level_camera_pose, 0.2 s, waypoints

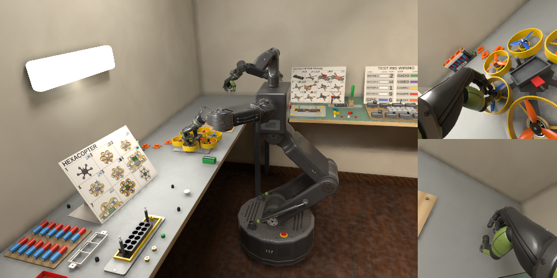R 111 579 2209, -1 100 0, -78 -1 63, 11, tips 17 29 106, 18 65 108, 6 44 74, -10 40 66, -21 39 59. L -162 707 1618, -4 100 2, 94 5 -34, 9, tips 20 -36 123, 24 -62 125, 6 -57 124, -10 -43 56, -22 -42 51. Base. Camera 1590, -3 39 92, 100 8 0
R528645802499600500422499563011t500500500i500500500m500500500r500500500l500500500 L460677655496600502594505466009t500500500i500500500m500500500r500500500l500500500 B500500500

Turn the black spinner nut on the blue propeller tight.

R528645802499600500422499563010i499500500m500500499 L459677655494600499599506510009r500500501
